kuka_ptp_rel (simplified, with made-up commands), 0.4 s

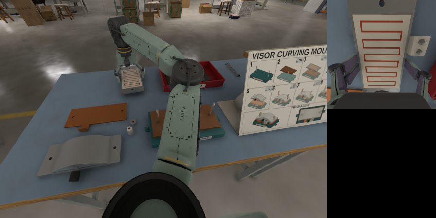R joints 29 102 -82 67 -81 102 -144, 841 61 887, -1 0 -100, 8 -100 0, 110. Torso joints 557. Base. Head -10 48. Camera 235 -14 1285, 66 -12 -74, -17 -98 0

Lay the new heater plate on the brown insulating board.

PTP_REL {A1 3.85, A2 5.91, A3 4.26, A4 1.85, A5 5.08, A6 5.49, A7 9.93}
GRIP(97.8)
